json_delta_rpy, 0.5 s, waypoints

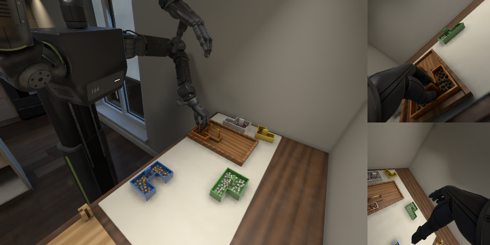R 446 2 452, 0 0 -100, 100 0 0, 81, tips 13 -10 103, 18 89 104, 3 90 105, -11 90 102, -24 88 86. L 462 216 61, 12 -8 -99, -94 32 -14, 9, tips 12 -28 104, 20 -49 106, 5 -50 106, -8 -33 50, -17 -31 49. Base. Camera 584 -480 534, -25 80 -54, 95 32 4

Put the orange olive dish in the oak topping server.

{"right": {"position": {"x": -0.1, "y": 0.0, "z": 0.1}, "rotation": {"roll": 0.1, "pitch": -0.1, "yaw": 0.0}}, "left": {"position": {"x": 0.0, "y": -0.1, "z": 0.1}, "grip": 0.31, "thumb": {"thumb_x": 1.0, "thumb_y": 8.1, "thumb_z": 0.7}, "index": {"index_x": -1.0, "index_y": -9.0, "index_z": -1.0}, "middle": {"middle_x": 0.0, "middle_y": -7.4, "middle_z": -0.1}, "ring": {"ring_x": 0.1, "ring_y": -0.4, "ring_z": 5.0}, "little": {"little_x": 0.0, "little_y": -1.0, "little_z": 1.0}}}
